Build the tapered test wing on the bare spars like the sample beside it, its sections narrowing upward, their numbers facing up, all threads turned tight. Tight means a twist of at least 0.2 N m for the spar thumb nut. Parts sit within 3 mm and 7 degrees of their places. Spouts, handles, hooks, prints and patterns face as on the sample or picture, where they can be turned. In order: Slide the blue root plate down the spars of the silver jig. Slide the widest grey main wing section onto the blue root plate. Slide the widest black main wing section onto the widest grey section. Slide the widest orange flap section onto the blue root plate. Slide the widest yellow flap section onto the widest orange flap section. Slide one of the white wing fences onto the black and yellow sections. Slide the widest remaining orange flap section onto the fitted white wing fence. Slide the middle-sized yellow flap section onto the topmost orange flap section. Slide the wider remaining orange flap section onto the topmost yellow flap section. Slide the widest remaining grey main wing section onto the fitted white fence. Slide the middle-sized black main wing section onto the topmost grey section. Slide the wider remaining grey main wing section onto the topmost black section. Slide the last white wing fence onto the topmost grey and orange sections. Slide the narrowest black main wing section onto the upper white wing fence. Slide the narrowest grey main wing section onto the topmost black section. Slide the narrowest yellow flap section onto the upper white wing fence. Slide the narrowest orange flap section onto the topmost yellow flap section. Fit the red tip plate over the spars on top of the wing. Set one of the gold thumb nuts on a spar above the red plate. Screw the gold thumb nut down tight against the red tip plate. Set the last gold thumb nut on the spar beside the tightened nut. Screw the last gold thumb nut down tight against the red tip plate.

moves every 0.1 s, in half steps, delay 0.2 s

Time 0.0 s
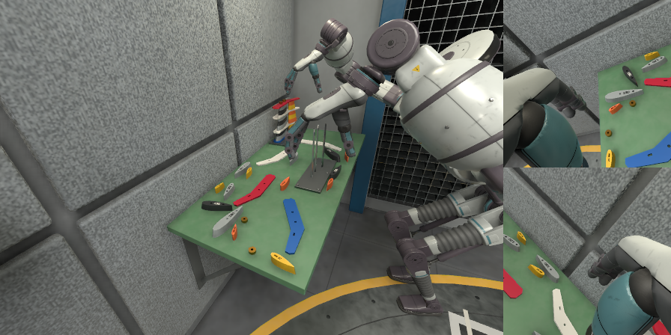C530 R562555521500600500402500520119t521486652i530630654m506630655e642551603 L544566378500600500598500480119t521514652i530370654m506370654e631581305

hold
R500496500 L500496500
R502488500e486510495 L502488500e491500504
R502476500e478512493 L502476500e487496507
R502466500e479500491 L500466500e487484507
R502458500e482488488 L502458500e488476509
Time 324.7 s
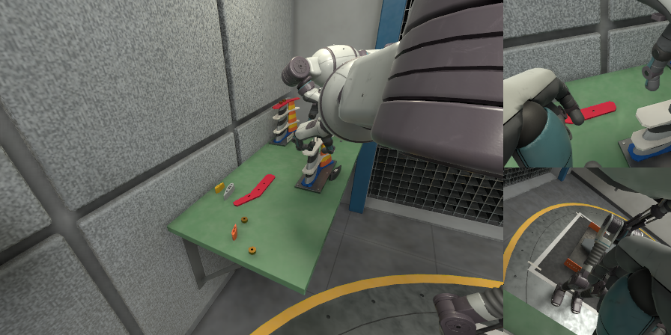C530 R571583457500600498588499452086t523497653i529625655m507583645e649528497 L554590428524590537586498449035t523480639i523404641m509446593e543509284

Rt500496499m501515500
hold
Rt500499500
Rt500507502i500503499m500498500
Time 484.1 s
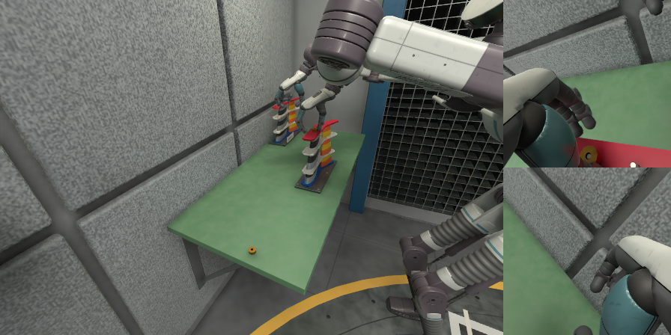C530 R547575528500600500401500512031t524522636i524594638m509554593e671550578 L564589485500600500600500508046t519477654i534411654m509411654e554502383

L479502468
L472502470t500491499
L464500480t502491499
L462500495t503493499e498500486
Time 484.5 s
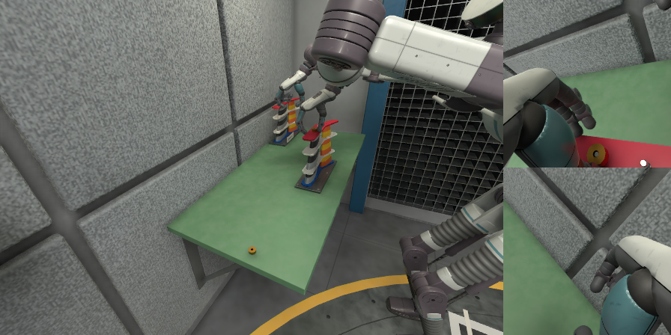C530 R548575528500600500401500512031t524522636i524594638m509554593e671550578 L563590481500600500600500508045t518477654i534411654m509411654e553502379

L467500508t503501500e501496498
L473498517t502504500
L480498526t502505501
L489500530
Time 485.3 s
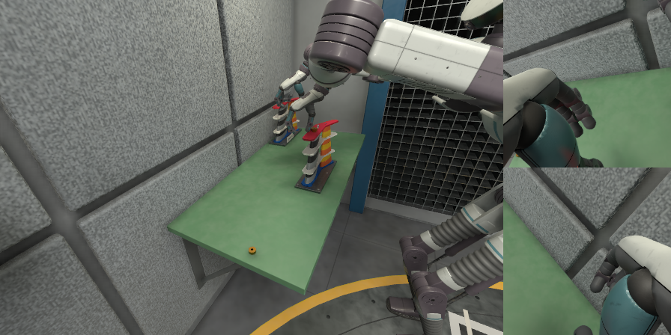C530 R547575528500600500401500512031t524522636i524594638m509554593e670550578 L553590486500600500600500508042t521473653i534411654m509411654e552504380

L532500504e506492515
L531500492e505488505
L528500482t499501500
L522502474
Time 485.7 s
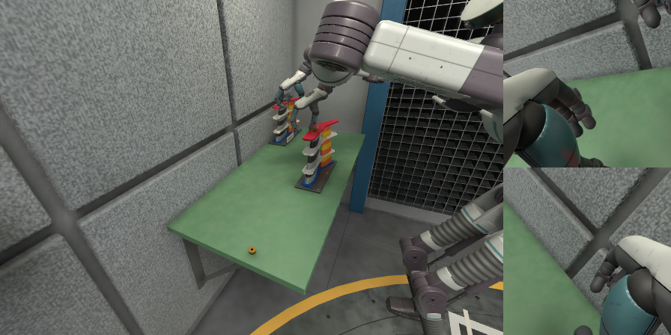C530 R547575528500600500401500512031t524522636i524594638m509554593e671550578 L559590490500600500600500508041t522473653i534411654m509411654e554503385

L512500474t495502499
L503500481t493501499
Lt492499499
Lt493496499
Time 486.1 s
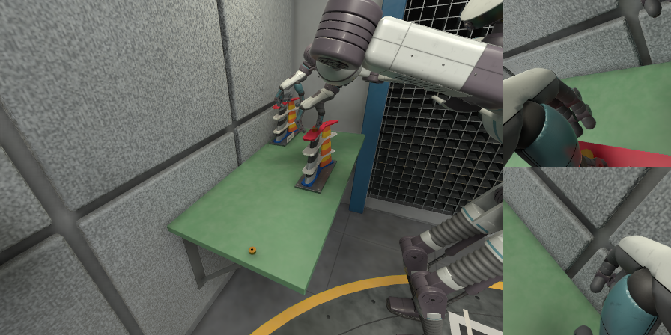C530 R547575528500600500401500512031t524522636i524594637m509554593e671550578 L564590486500600500600500508044t526475654i534411654m509411654e554502384

Lt494495499
L496500499t495494499
Lt497493499
L497500497t500497500i500501500m500502500
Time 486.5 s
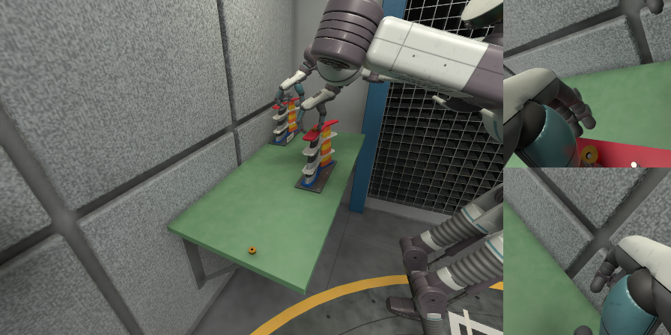C530 R547575528500600500401500512031t524522636i524594638m509554593e671550578 L564590485500600500600500508047t520478653i534411654m509411654e554502383

L503500497t502498500i500504500m500504500
L512500499t503490499i499503500m499504499
L516500500t503478496i499508498m499508497
L519500501t504465490i498515496m499515494
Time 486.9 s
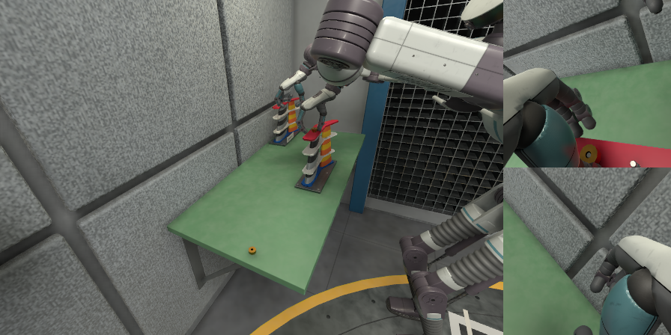C530 R547575528500600500401500512031t524522636i524594638m509554593e671550578 L565590485500600500600500508044t520477653i534412654m509413654e554502383

L513500501t503468490i499515496m499514495
Lt502477493i499510498m500509498
Lt499512503i501491503m501489505
Lt500514503i501489503m501487505
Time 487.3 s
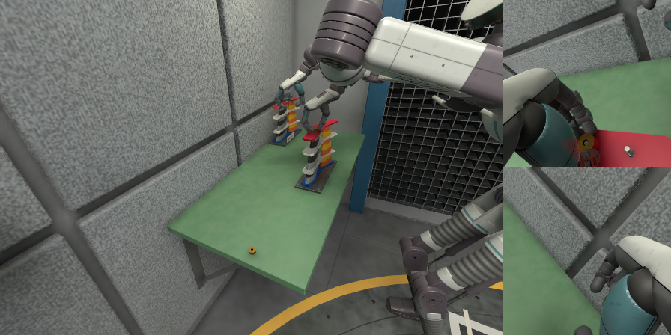C530 R547575528500600500401500512031t524522636i524594638m509554593e670550578 L569590485500600500600500508016t522459650i533422652m508424650e554502385

Lt500515503i501488503m501486505
L496498501t500507502i500497501m500496501
L496500501t500496500i500504499m500503499
L496500501t500489499i500509499m500507499
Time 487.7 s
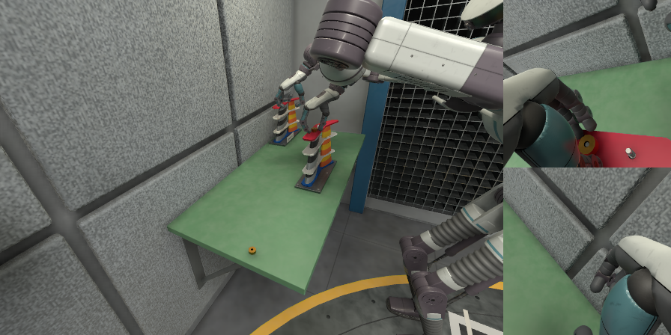C530 R547575528500600500401500512031t524522636i524594638m509554593e670550578 L568590485500600500600500508037t521470653i534413655m509413655e554502385

Li500508499m500507499
Lm500506500
Lt500501500i500505500m500505500
Li500504500m500505500
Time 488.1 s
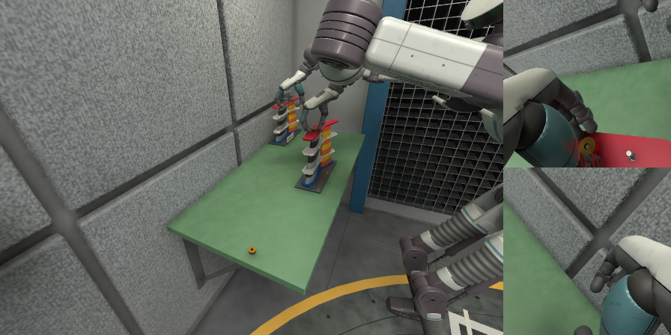C530 R547575528500600500401500512031t524522636i524594638m509554593e671550578 L567590485500600500600500508027t521465653i534419655m509418655e554502384

Li500504500m500505500
Li500505500m500505500
Li500505500m500505500
Li500505500m500506500
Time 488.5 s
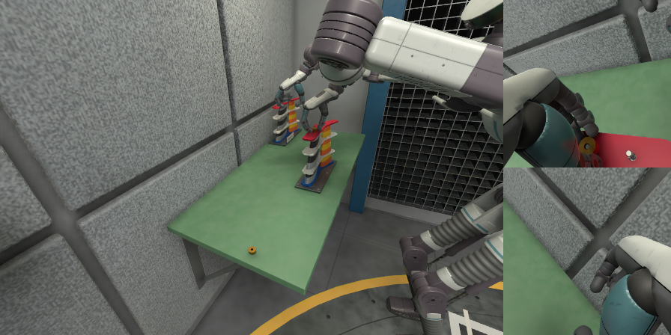C530 R547575528500600500401500512031t524522636i524594638m509554593e671550578 L567590485500600500600500508022t521467654i534424654m509424655e554502384

Li500505500m500500499
Lt501492498i499503499m500504498
Lt502477494i498508496m499510495
Lt503471491i497511495m499513494
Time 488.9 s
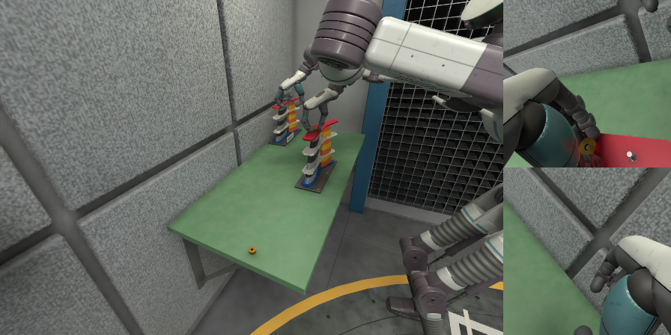C530 R547575528500600500401500512031t524522636i524594638m509554593e670550578 L567590485500600500600500508019t521467654i534429655m509427655e554502384

L500500500500506500500
L500500500500536500500i498512495m499513494e495494466
L499500502500566500500
L500500502500580500500t503473491i498513495m499514494e482510416
L500498502501584498500t503469489i497514495m498516493e485514409
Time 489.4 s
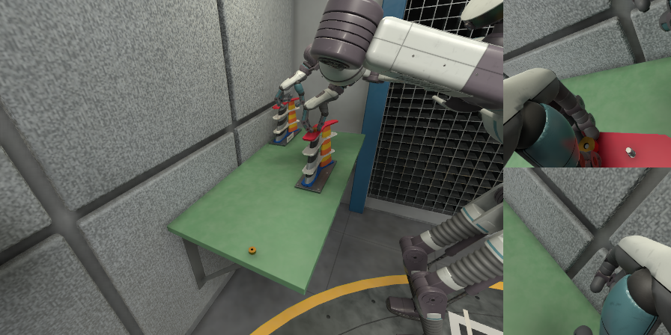C530 R547575528500600500401500512031t524522636i524594638m509554593e671550578 L568590485500600500600500497015t521463653i533429654m509428654e553502381

L500500502501584498500t503466487i496516494m498517492
L502500501502584500500t503464486i496517493m498518491e488526414
L502498500502582500500
L501500498502576500500e494524437
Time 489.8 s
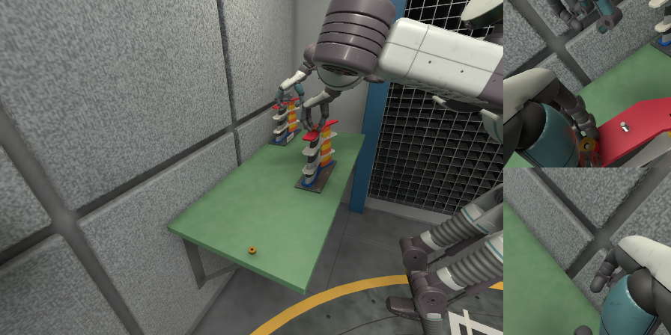C530 R547575528500600500401500512031t524522636i524594638m509554593e670550578 L568590485500600499580499440014t522463653i534430654m508429654e550504364

L500498498501550498500
L498498500501520498500
hold
Lt502467487i497517493m500515492
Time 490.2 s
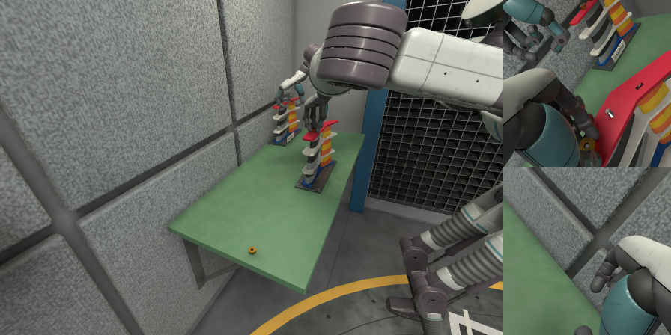C530 R547575528500600500401500512031t524522636i524594638m509554593e671549578 L568590485499600500539500408013t522463653i533429654m507429654e549508352

L500498500500502500500t502465486i497518492m500516492
L502500500500522500500e504488491
L504500499500548498500e505488486
L504498499500558498500t501467488i497516494m500515493
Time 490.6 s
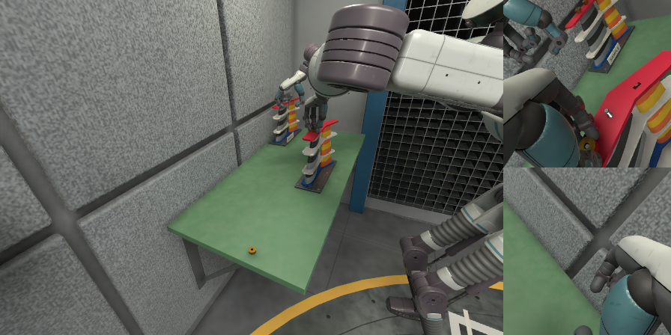C530 R547575528500600500401500512031t524522636i524594638m509554593e671549577 L568590485500600500537500407013t522463653i533429654m508429654e549509351

L503498497500560500500t501467487i497517493m500516492
L503500497500560500500t502465486e479592491
L503500497500564498500m499518491e474632494
L502500493500568498500e480632511
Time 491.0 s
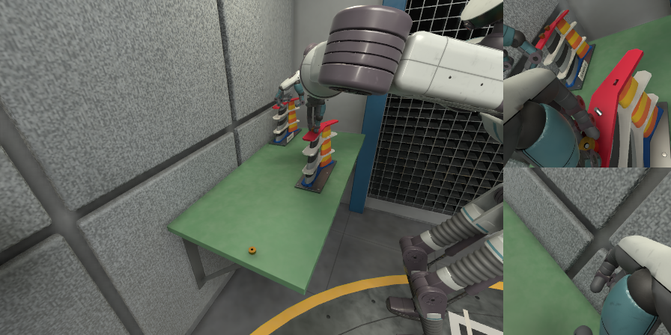C530 R547575528500600500401500512031t524522636i524594638m509554593e671550578 L568590485500600500499500400013t522463653i534429654m509428655e549511348

L502500493498570500500
L502500493498570500500
L502500493498550499500
L500500494498522499500
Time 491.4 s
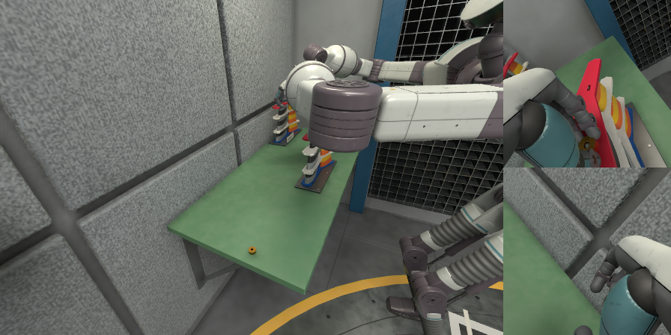C530 R547575528500600500401500512031t524522636i524594638m509554593e671550578 L569590485500600501452501412013t521462653i535430654m509428655e545535350

hold
hold
hold
hold
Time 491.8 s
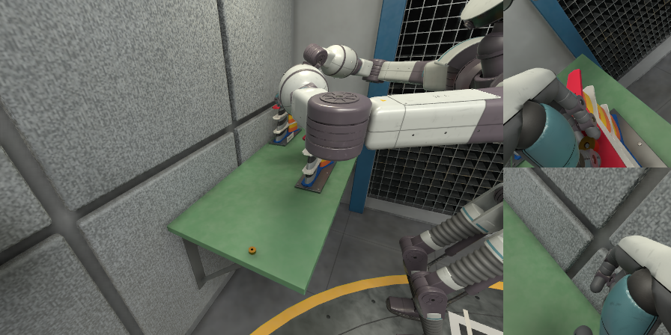C530 R547576528500600500401500512031t524522636i524594638m509554593e671550578 L569590485501600501433502426013t521462653i535430654m509428655e544541355

hold
L497500497498490500500t502474491i496513494m498514493
L491500498498482500500t500491498i499505499m499505498
L491500498499486502500t500501500i501500500m501500500
Li500501500m501500500
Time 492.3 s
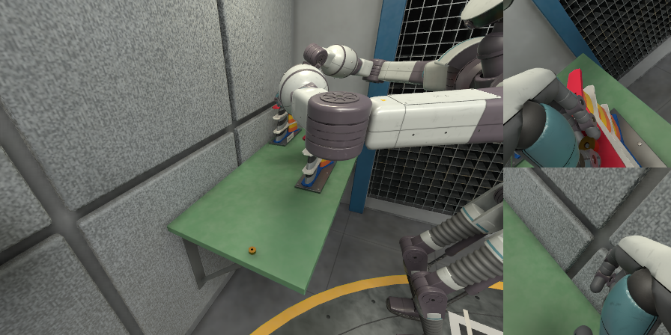C530 R547576528500600500401500512031t524522636i524594638m509554593e671550578 L568590485501600501435501424013t521462653i535430654m509428655e544541355

Lt500501500i499500499m501500499
Lt500501500i499500499
Lt500503500i499498499m500498499
Lt500506500i499493499m499493499
